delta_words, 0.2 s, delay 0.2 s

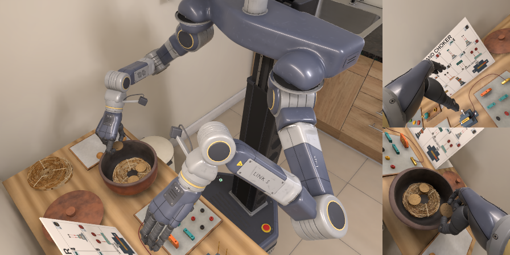R -277 815 709, 0 100 0, -32 0 -95, 22, tips 17 21 107, 17 71 107, 7 45 63, -10 43 56, -22 42 51. L -60 638 330, 0 100 0, 81 0 58, 96, tips 15 12 123, 21 -106 124, 4 -106 125, -13 -107 122, -28 -104 102. Base. Camera 1713, -1 71 70, 100 1 0

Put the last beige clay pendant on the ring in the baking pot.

R right 18 down 3 near 33 ccw 15 close 15t500506498i501493498m500500500r500500500l501499500 L right 0
